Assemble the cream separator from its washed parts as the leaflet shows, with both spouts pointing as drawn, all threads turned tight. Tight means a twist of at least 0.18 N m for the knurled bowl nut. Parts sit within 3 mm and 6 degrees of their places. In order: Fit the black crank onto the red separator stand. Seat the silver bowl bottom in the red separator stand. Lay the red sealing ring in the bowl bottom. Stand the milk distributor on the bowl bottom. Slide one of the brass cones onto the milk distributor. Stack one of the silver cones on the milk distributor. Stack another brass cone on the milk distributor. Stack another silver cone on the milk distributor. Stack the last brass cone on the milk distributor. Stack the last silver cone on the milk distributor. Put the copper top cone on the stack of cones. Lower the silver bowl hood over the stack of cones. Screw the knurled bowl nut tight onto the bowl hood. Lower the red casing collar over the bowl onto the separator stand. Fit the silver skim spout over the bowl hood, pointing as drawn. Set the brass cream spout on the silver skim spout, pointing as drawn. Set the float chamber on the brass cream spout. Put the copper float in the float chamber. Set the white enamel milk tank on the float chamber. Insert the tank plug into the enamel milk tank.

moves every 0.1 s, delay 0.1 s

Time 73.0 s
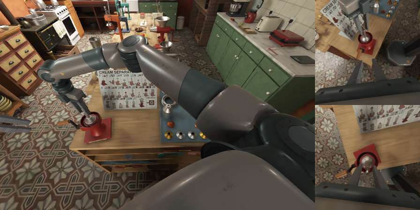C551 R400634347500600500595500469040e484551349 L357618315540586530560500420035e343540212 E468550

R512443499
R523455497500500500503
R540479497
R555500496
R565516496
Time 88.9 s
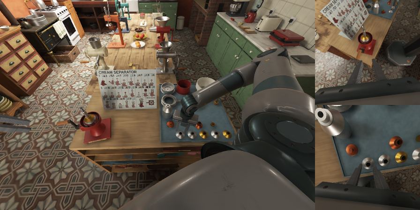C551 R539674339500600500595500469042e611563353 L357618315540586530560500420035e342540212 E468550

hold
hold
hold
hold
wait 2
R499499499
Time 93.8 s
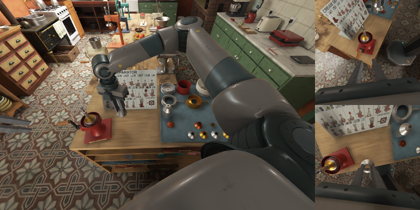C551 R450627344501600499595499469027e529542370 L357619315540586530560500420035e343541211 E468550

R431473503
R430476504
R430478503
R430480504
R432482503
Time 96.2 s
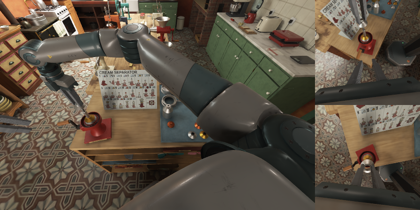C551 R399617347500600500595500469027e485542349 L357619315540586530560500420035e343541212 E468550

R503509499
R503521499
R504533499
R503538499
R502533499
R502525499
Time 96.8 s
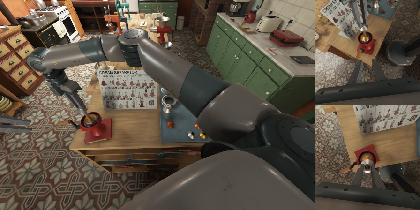C551 R400625347501600500595499469027e485547349 L357619315540586530560500420035e343541212 E468550

R502519499
R502518499
R502526499
R502534499
R502533500
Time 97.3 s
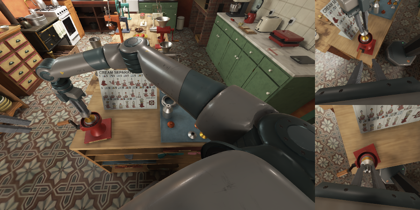C551 R400635347500600500595499469027e484553349 L357619315540586530560500420035e343541212 E468550

R502526500
R502516500
R502509499
hold
hold
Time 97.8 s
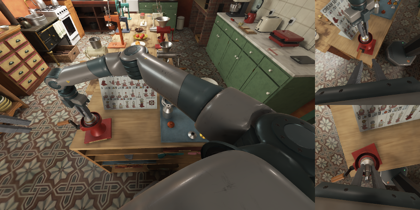C551 R400645347501600500595499469027e484559348 L357619315540586530560500420035e343541212 E468550

hold
hold
R502499500
hold
hold
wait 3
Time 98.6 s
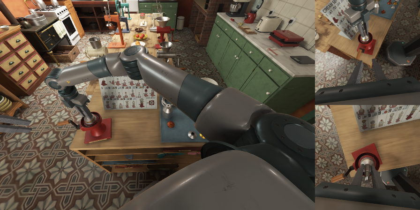C551 R400644347500600500595500469028e483559348 L357619315540586530560500420035e343541212 E468550

hold
R502499499
R502499499500500500515
hold
hold
hold
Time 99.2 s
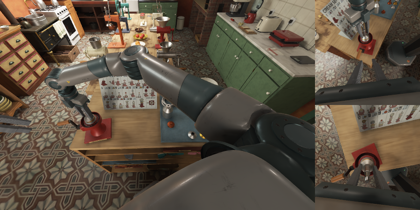C551 R400645347500600500595500469042e484559348 L357619315540586530560500420035e343541212 E468550

R501496499
R501485499
R501470499
R501451500
R503437499
R506430499
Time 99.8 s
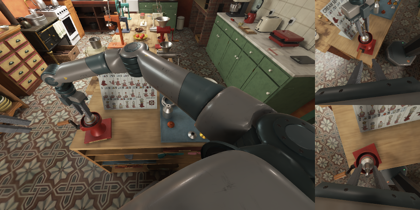C551 R400635347500600500595500469042e484552349 L357619315540586530560500420035e343541212 E468550

R513434498
R529454498
R546476498
R562499498
R571512497
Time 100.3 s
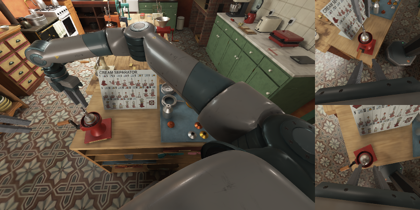C551 R406617346500600500595500469042e491542354 L357619315540586530560500420035e343541212 E468550

R576520496
R578523495
R578524495
R578524495e564510521
R578524495e563509517
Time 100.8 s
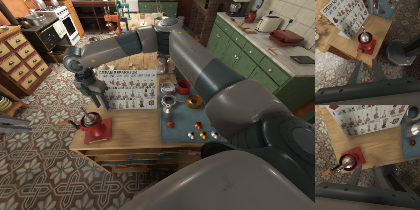C551 R433623345500600500595500469042e515543366 L357619315540586530560500420035e343541211 E468550

R578524495
R578524495
R578524495
R577523495
R577524495
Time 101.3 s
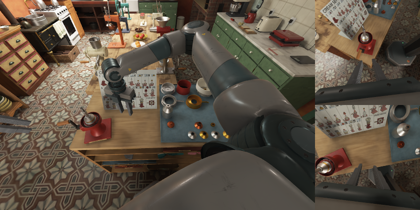C551 R462633344500600500595500469042e541547372 L357619315540586530560500420035e343541211 E468550

R577523495e569511497
R577524496
R577523496
R577523495
R577523495
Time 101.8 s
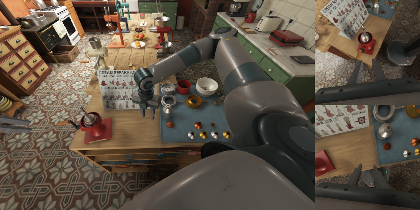C551 R491642343500600500595500469042e568552371 L357619315540586530560500420035e342541211 E468550

R577523495
R576523496e576509469
R576524495e575507464
R576523495e574503459
R576524495
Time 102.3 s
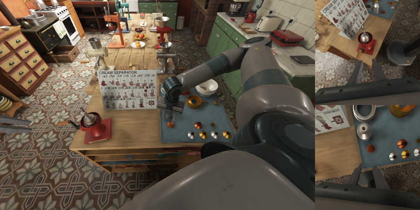C551 R520651342500600500595500469042e598557361 L357619315540586530560500420035e342541212 E468550

R576523495
R576523495
R576523495
R576523496
R576523496
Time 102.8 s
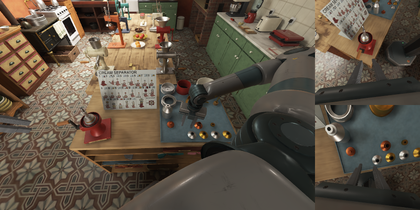C551 R551661340500600499595500469042e630557336 L357619315540586530560500420035e342541212 E468550

R574524496
R564527496
R551529496
R533526497
R518520499
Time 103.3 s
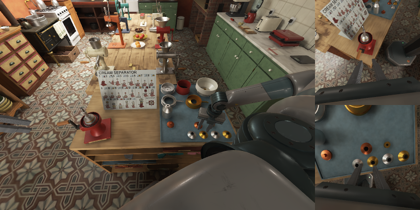C551 R576672340500600499595500469042e642554320 L356619315540586530560500420035e342541213 E468550

R508513499
R503508499
hold
hold
hold
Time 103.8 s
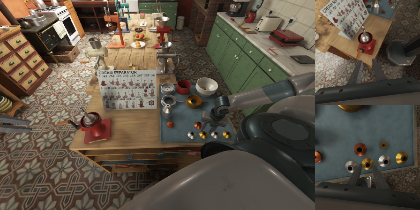C551 R579677339500600500595499469042e641554321 L357619315540587530560500420035e342541212 E468550

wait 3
R499499499
hold
R499499499
hold
hold
R500508499
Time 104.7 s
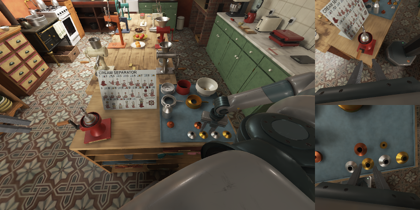C551 R579677340500600500595499469042e641554321 L356619315540587530560500420035e342541212 E468550

R501515499
R501519499
R501518500
R501513499
R501508499
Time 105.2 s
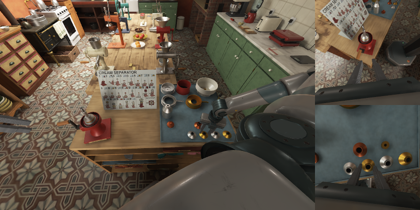C551 R579683340500600500595499469042e638556325 L356619315540587530560500420035e342541212 E468550

hold
hold
hold
R500500499500500500460
R500500499500500500460
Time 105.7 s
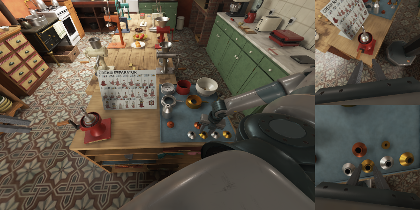C551 R579684340500600500595500469041e638556326 L356619315540587530560500420035e342541212 E468550

R500499499500500500472
hold
R500497499
R498487499
R494474500
R480462500
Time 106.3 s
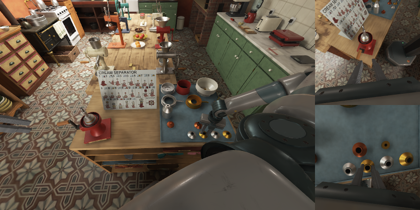C551 R579682340500600500595499469027e638556326 L356619315540587530560500420035e342541212 E468550

R466455500
R449458501
R438464502
R432470503
R430473502
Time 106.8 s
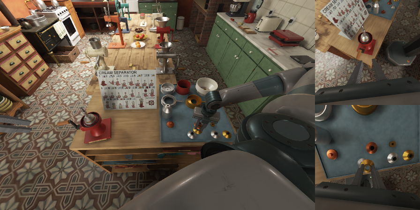C551 R563668341501600500595499469027e636556329 L356619315540587530560500420035e342541213 E468550

R429474502
R429474501
R428474501
R428474501
R428474502
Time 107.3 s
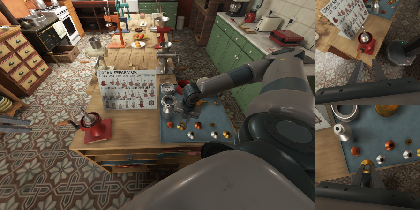C551 R533657341501600500595499469027e612561352 L357619315540587530560500420035e342541212 E468550

R428475502
R428474502e425497538
R428475502e424493534
R428474502
R428474502
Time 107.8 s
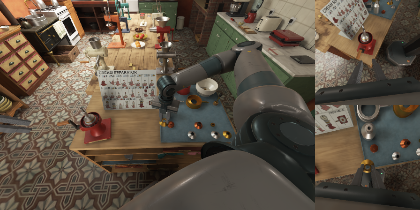C551 R506647343501600500595499469027e584560366 L357619315540587530560500420035e342541212 E468550

R429474501
R429474502
R429474502
R429474502e430487507
R428474502e429487503
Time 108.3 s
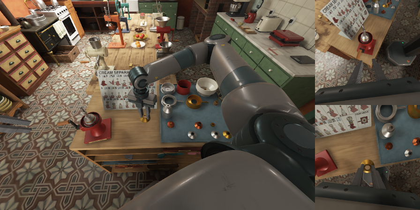C551 R481639344501600499595499469027e562557371 L357619315540587530560500420035e342541212 E468550

R429475502e429485499
R429475502
R429474502
R429474502
R429474502
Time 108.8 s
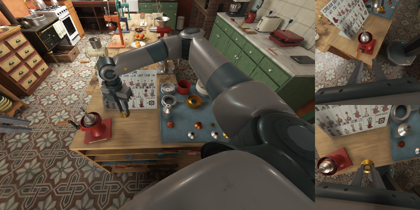C551 R453630345501600499595499469027e535552371 L357619315540586530560500420035e343541211 E468550

R429474502
R430475502
R430474502
R430474503
R430474502
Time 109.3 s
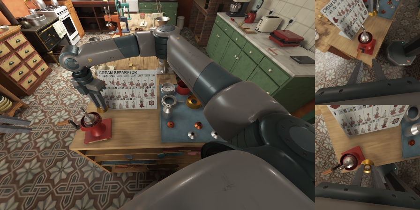C551 R425620346501600499595498469027e511548364 L357619315540586530560500420035e343541211 E468550

R432476502
R441485502
R454496502
R471505501
R486509501
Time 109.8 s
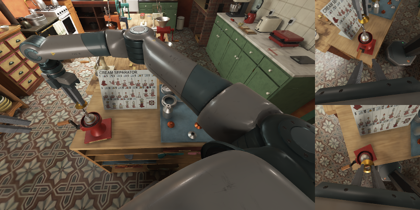C551 R402614346501600499595499469027e488545352 L357619315540586530560500420035e343541212 E468550

R495508501
R500506500
R501503500
hold
hold
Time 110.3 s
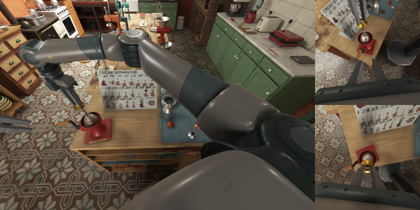C551 R399617347500600500595499469027e484547349 L357619315540586530560500420035e343541212 E468550

hold
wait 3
R503499499
R504499499
hold
hold
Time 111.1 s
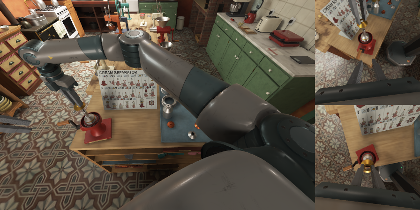C551 R399617347500600500595499469027e485547349 L357619315540586530560500420035e343541212 E468550

hold
hold
R502511499
R503524499
R503535499
R502537500
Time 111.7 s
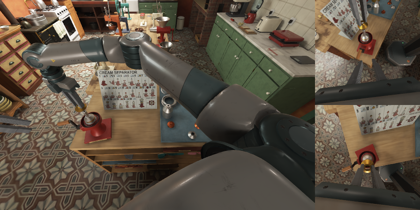C551 R400621347501600500595499469027e485548350 L357619315540586530560500420035e343541212 E468550

R502532499
R502525499
R502525499
R502529499
R502530499
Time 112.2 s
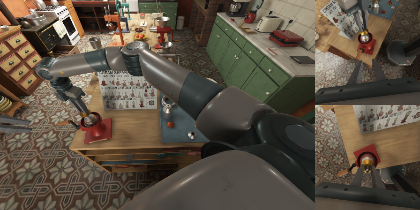C551 R400633347501600500595499469027e485555349 L357619315540586530560500420035e343541212 E468550

R502528500
R502519500
R502511500
R502505499
hold
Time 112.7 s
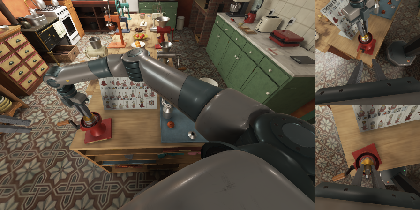C551 R400643347501600500595499469027e484561348 L357619315540586530560500420035e343541212 E468550

hold
hold
R501500500500500500515
hold
hold
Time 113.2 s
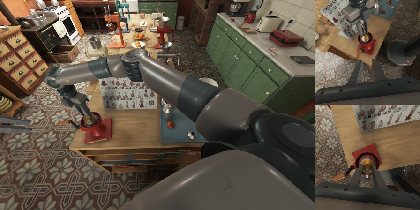C551 R400643347501600500595499469042e484561348 L357619315540586530560500420035e343541212 E468550

hold
R502496499
R502485499
R502471499
R502452499
R503438499
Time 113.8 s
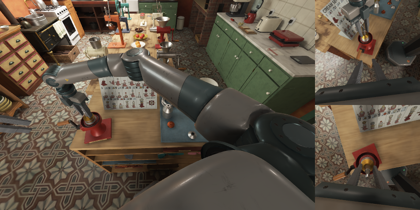C551 R400638347500600500595499469042e485558349 L357619315540586530560500420035e343541212 E468550

R505431499
R510433499
R524451498
R540473498
R556497497500500500500
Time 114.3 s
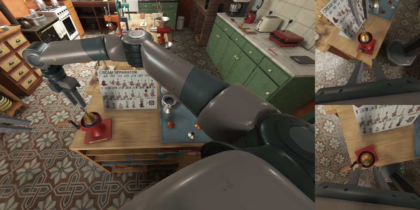C551 R403616347500600500595500469042e490545354 L357619315540586530560500420035e343541212 E468550

R567512497
R572521496
R575525496
R575527494e560513524
R575528494e562512521
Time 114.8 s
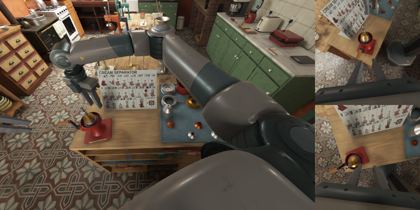C551 R427621346500600500595501469042e513548365 L357619315540586530560500420035e343541211 E468550

R575527495
R575527495
R575527495
R575527495
R574526495
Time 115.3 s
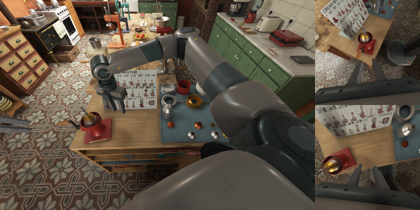C551 R455631344500600500595500469042e538553371 L357619315540586530560500420035e343541211 E468550

R574526495
R574526495
R574526495
R574527495e569512491
R574526495e570511487
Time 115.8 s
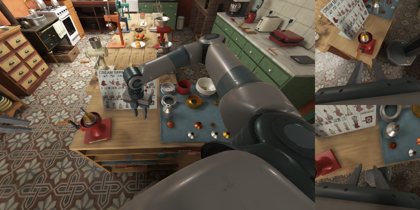C551 R480641343500600500595500469042e559558372 L357619315540586530560500420035e342541211 E468550

R574526495e570509483
R574526495e572508479
R574526495
R573526495
R573526495
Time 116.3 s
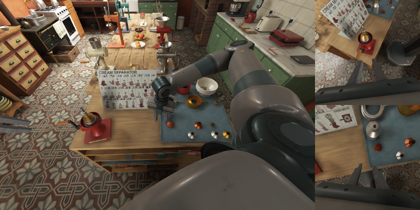C551 R511652342500600500595500469042e593562363 L357618315540586530560500420035e342541212 E468550

R573527495
R574526495
R574526495
R573526494
R571527495
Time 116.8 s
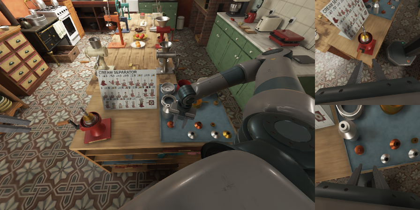C551 R536661341500600500595500469042e614562350 L357618315540586530560500420035e342541212 E468550

R561529496
R548530496
R531527497
R517521498
R508514499
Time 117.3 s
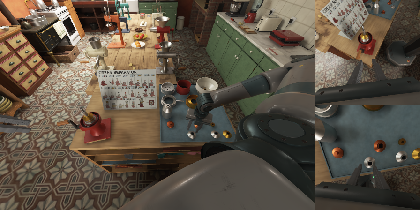C551 R558672340500600500595500469042e630560336 L356618315540586530560500420035e342541212 E468550

R503508499
hold
hold
hold
hold
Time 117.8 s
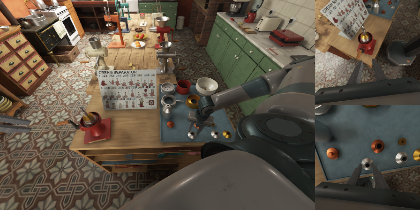C551 R560676339500600500595500469042e630561336 L357618315540587530560500420035e342541212 E468550

hold
hold
R498499499
Re496498505
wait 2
R500500499
hold
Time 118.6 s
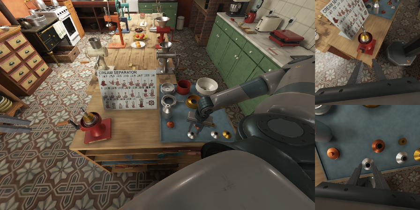C551 R559677339500600500595500469042e629561337 L357619315540586530560500420035e342541212 E468550

hold
R501508499
R502515499
R502519499
R502518499
R501513499
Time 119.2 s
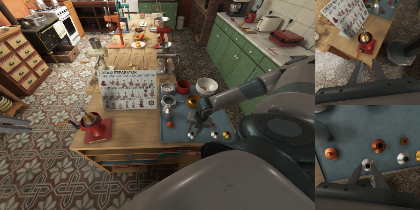C551 R559680339500600500595500469042e628562338 L357619315540587530560500420035e342541212 E468550

R501508499
hold
hold
hold
R500499499500500500460
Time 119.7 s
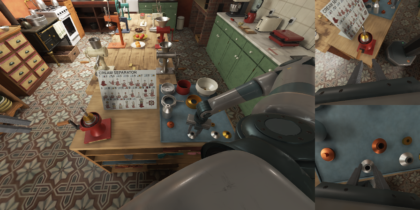C551 R560684339500600500595500469042e626564339 L357619315540587530560500420035e342541212 E468550

R500499499500500500460
R500499499500500500463
hold
R500497499
R498486499
R494473500
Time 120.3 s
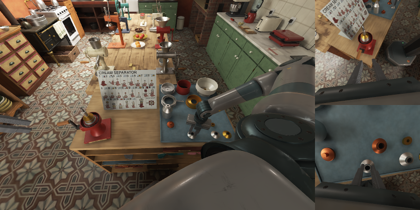C551 R560683339500600500595500469027e627564339 L357619315540587530560500420035e342541212 E468550

R480461500
R465454501
R448456501
R438462502e456504540
R431467502e443505547
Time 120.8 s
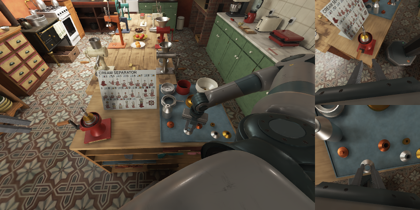C551 R546668340500600500595500469027e621562344 L356619315540587530560500420035e342541212 E468550

R429470503
R428471503
R428471502
R428471502
R428471502e426495534
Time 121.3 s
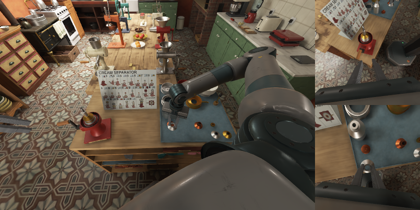C551 R519657341501600500595499469027e597564361 L357619315540587530560500420035e342541212 E468550

R428471502e426491530
R427471503
R428471502
R428471502
R428471502
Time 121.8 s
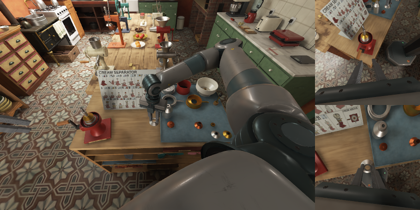C551 R493647342501600499595499469027e574560369 L357618315540587530560500420035e342541212 E468550

R428471502
R428471502e429484504
R428471502
R428471503
R428471503
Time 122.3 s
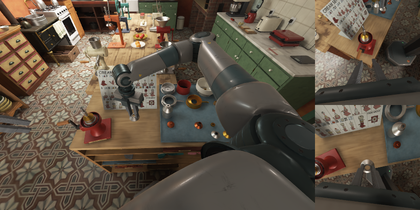C551 R466636344501600499595499469027e547555372 L357618315540586530560500420035e342541211 E468550

R428471503
R429471503
R429471503
R429471503
R429471502
